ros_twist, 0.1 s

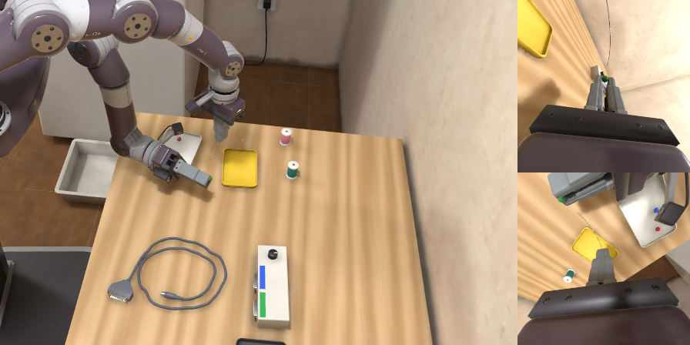R 531 40 910, 1 0 -100, -74 68 -1, 0. L 490 -66 863, 84 -54 -3, -25 -43 87, 11. Camera 444 -1067 1974, 12 67 -73, 99 -7 9

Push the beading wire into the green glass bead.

right_twist: {linear: {x: -0.017, y: -0.025, z: -0.014}, angular: {x: 0.00, y: 0.01, z: 0.09}}
right_gripper: {position: 0.000}
left_twist: {linear: {x: 0.000, y: 0.000, z: 0.000}, angular: {x: 0.00, y: 0.00, z: 0.00}}
left_gripper: {position: 0.000}
